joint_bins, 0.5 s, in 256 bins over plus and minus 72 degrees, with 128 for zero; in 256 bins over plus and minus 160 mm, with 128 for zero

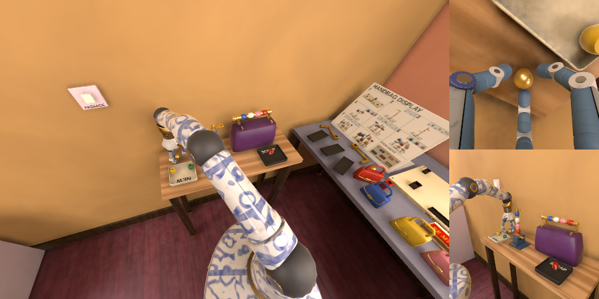R joints -40 58 -3 54 2 67 -74, 545 389 20, 1 1 -100, -37 93 0, 36, tips 0 -26 146, 23 13 147, -23 13 146. Torso joints 454. Camera 18 150 675, 66 -1 -76, -1 -100 0

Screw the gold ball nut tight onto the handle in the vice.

128 128 128 128 128 128 128 35 128 133 128 122 125 128 132 126 128 128
